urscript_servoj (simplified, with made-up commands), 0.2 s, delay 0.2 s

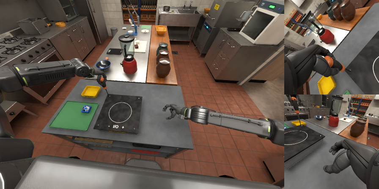R joints 68 63 -106 122 27 -24 88, 418 -115 173, -13 51 -85, 97 25 1, 44, tips 12 11 104, 20 67 105, 5 68 105, -8 34 55, -18 33 50. L joints 103 62 -121 94 77 -37 29, 576 328 256, -4 1 -100, -98 21 4, 26, tips 13 -18 105, 20 -57 106, 6 -57 105, -9 -36 47, -18 -35 43. Torso joints 917. Base. Head 6 52. Camera 129 8 720, 62 6 -78, 10 -99 0
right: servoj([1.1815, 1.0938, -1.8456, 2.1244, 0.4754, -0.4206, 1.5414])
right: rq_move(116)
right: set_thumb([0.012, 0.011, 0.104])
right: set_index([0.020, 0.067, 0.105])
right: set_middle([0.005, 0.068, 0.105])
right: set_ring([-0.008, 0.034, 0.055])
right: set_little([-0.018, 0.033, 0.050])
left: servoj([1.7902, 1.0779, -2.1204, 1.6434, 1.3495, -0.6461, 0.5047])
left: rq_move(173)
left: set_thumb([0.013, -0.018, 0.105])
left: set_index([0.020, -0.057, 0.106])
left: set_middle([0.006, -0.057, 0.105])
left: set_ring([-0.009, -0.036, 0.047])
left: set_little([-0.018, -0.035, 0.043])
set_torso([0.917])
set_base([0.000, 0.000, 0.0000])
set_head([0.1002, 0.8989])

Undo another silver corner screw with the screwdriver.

right: servoj([1.1802, 1.0931, -1.8458, 2.1218, 0.4742, -0.4186, 1.5416])
right: rq_move(115)
right: set_index([0.020, 0.068, 0.105])
right: set_middle([0.005, 0.067, 0.105])
left: servoj([1.4887, 0.9766, -1.7107, 1.1692, 2.2111, -1.0433, -1.1801])
left: rq_move(221)
left: set_thumb([0.015, -0.039, 0.099])
left: set_index([0.019, -0.046, 0.103])
left: set_middle([0.005, -0.047, 0.101])
left: set_ring([-0.009, -0.035, 0.047])
set_base([0.000, 0.000, 0.0001])
